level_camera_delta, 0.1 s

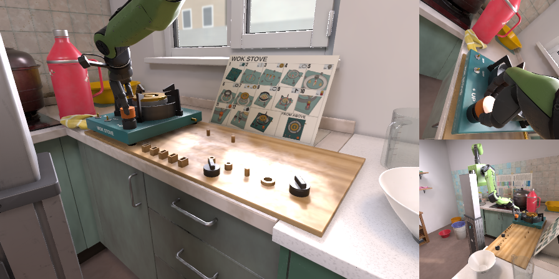R -266 172 747, 14 99 7, -43 0 90, 34, tips 16 22 124, 24 70 125, 6 73 125, -10 43 56. Base. Camera 1097, -1 35 94, 100 2 0

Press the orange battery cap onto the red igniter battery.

R500500500500500500485t502523495i499491498m500487496r500499501 B500500500
